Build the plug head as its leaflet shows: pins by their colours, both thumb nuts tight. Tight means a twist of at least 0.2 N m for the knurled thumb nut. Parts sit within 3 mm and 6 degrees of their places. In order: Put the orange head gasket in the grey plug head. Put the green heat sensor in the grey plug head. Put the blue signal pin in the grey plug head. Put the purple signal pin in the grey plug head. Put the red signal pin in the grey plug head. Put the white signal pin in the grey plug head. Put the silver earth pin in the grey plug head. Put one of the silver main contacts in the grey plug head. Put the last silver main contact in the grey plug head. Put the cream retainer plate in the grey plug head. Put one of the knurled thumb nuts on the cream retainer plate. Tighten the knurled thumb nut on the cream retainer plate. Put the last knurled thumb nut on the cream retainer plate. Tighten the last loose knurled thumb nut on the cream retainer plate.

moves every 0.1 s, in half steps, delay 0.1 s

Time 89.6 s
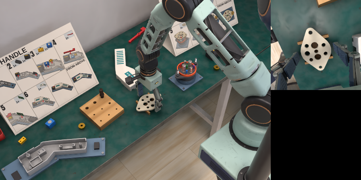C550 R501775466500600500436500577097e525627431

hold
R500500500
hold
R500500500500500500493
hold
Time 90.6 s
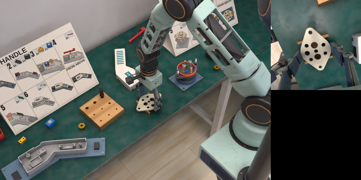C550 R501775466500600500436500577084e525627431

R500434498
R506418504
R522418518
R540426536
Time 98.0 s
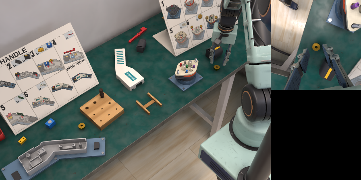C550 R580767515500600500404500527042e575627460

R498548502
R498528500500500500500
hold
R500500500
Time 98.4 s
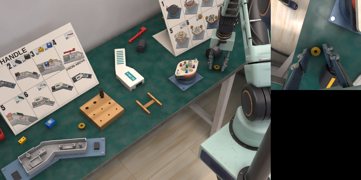C550 R580776515500600500404500527042e575633465

R500500500
R500500500500500500479
hold
hold
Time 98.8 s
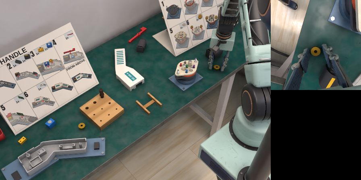C550 R580776515500600500404500527035e575633465

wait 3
R500500500500500500494
hold
R500496500
R500478500
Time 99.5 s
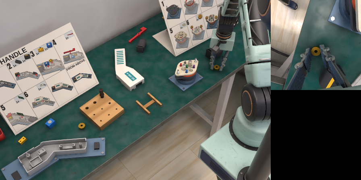C550 R580776515500600500404500527026e575633465

R500452500
R500426498
R500408498
R498404498
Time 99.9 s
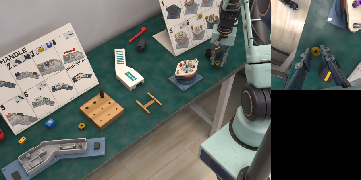C550 R580766515500600500404500527026e575627460

R488410496498498500500
R458440491498488500500
R428468485500478498500
R408490481500472498500
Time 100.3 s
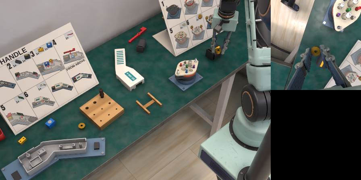C550 R576747514499600500403499523026e573617449

R404500481500474500500
R424514487498480500500
R450526495498486502500
R476520498500492502500
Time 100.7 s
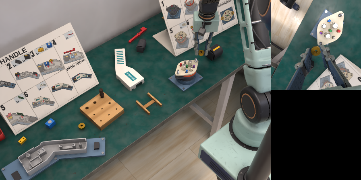C550 R557747510501600500400501505026e565616447

R494506500
hold
hold
hold
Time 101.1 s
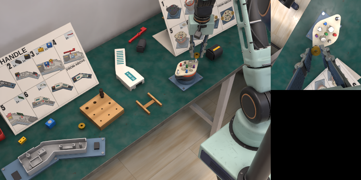C550 R554750510500600500400500501026e564618448

R500502500
R498504500
R498506502
R498508500
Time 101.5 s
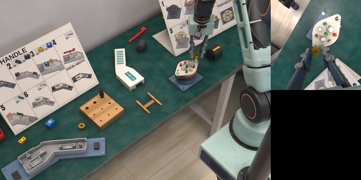C550 R553750510500600500400500501026e564618448

R498508500
R498508500
R500508500
R500512500
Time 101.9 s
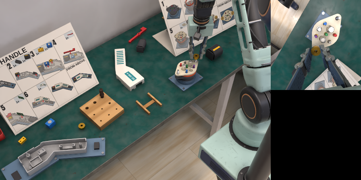C550 R553752510500600500400500501026e564619449

R500514500
R498510500
R498510500
R498510500
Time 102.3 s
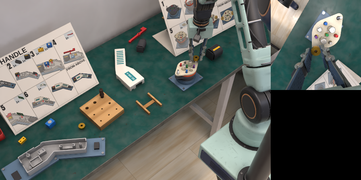C550 R553755510500600500400500501026e563620450

hold
hold
R498502500500550500507
R498502500500598500500
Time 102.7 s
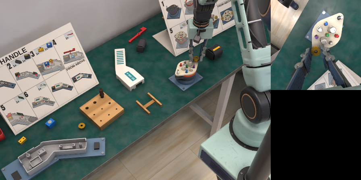C550 R554755510500600500400500506026e563620451

R498502500500616500500
R498502500500618500500
R498500500500618500500
R498500500500620500500
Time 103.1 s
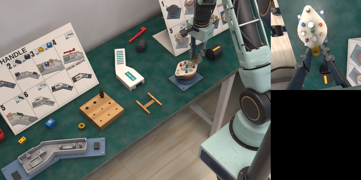C550 R554755510500600500440500580026e556621449

R498500500500618500500
R498500500500602498514
R498500500500520498504
R498500500500430500500
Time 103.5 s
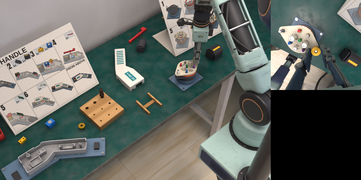C550 R554755510500600499511501599030e547624447

R502498500500388500500
R502498500500380500500
R500500500500380500500
R502500500500382500500
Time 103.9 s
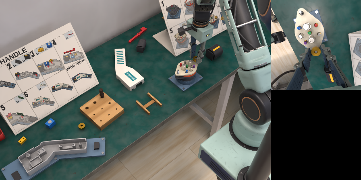C550 R554755510500600500435501576031e553622449

R502500500500382500500
R500500500500398500493
R500500500500482500500
R500500500500570502500
